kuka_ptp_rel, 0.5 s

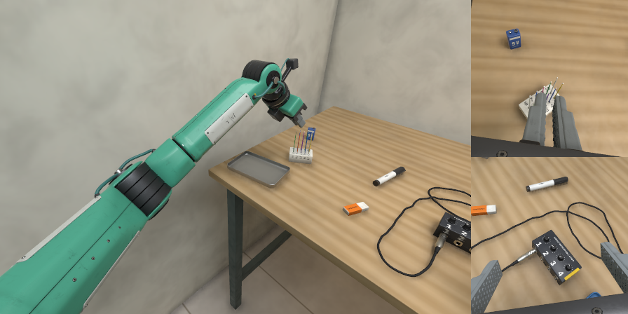R joints 35 70 -2 129 -105 84 8, 527 -378 187, 72 20 -66, 45 -86 24, 110. L joints 77 8 -45 61 -121 75 -5, 836 -2 145, 49 -49 -72, -70 -72 1, 9. Torso joints 443. Camera 142 19 454, 82 20 -54, 24 -97 0

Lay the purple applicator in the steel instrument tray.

L: PTP_REL {A1 0.14, A2 -3.12, A3 -1.03, A4 -6.21, A5 -0.46, A6 -3.71, A7 -2.43}
L: GRIP(9.3)
